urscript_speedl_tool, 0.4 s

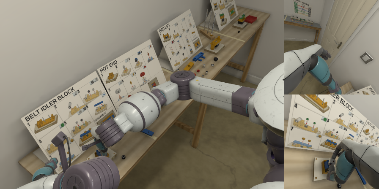R -184 946 718, 0 100 0, -40 0 92, 13, tips 23 33 133, 27 79 135, 9 55 80. L -286 593 348, -42 61 67, 74 -19 64, 119, tips 21 14 152, 30 -130 154, 6 -130 154. Base. Camera 1017, 0 65 76, 100 0 0

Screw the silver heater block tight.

speedl(in_tool([-0.001, 0.000, 0.000, 0.00, 0.00, -0.08]), a=5) # right
rq_move(208) # right
set_thumb([0.003, -0.004, -0.002]) # right
set_index([-0.002, 0.011, 0.000]) # right
set_middle([0.000, -0.001, 0.023]) # right
speedl(in_tool([0.000, 0.000, 0.000, 0.00, 0.00, 0.00]), a=5) # left
rq_move(0) # left
set_thumb([0.000, 0.000, 0.000]) # left
set_index([0.000, 0.000, 0.000]) # left
set_middle([0.000, 0.000, 0.000]) # left
set_base([0.000, 0.000, 0.000])
